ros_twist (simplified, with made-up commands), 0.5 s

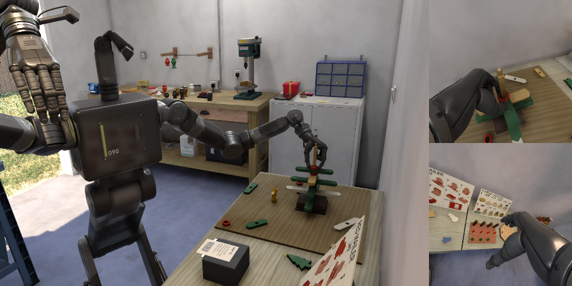R 439 -262 603, 0 0 -100, 100 0 0, 96, tips 15 -12 123, 21 106 124, 4 106 125, -13 107 122, -28 104 102. L 344 674 191, 25 -43 -87, -86 -51 0, 16, tips 16 -24 124, 15 -65 125, 6 -44 65, -10 -43 58, -21 -41 53. Base. Camera 1117 -381 739, -77 55 -33, 60 80 -4

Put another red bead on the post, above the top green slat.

right_twist: {linear: {x: -0.001, y: 0.000, z: 0.000}, angular: {x: 0.00, y: 0.00, z: 0.00}}
right_gripper: {position: 0.096}
right_thumb: {thumb_x: 0.000, thumb_y: 0.000, thumb_z: 0.000}
right_index: {index_x: 0.000, index_y: 0.000, index_z: 0.000}
right_middle: {middle_x: 0.000, middle_y: 0.000, middle_z: 0.000}
right_ring: {ring_x: 0.000, ring_y: 0.000, ring_z: 0.000}
right_little: {little_x: 0.000, little_y: 0.000, little_z: 0.000}
left_twist: {linear: {x: -0.001, y: 0.001, z: 0.004}, angular: {x: 0.00, y: 0.00, z: 0.00}}
left_gripper: {position: 0.020}
left_thumb: {thumb_x: 0.000, thumb_y: 0.023, thumb_z: 0.003}
left_index: {index_x: -0.002, index_y: -0.024, index_z: 0.005}
left_middle: {middle_x: 0.000, middle_y: 0.002, middle_z: 0.000}
left_ring: {ring_x: 0.000, ring_y: 0.000, ring_z: 0.003}
left_little: {little_x: 0.000, little_y: 0.000, little_z: 0.003}
cmd_vel: {linear: {x: 0.000, y: 0.000}, angular: {z: 0.000}}
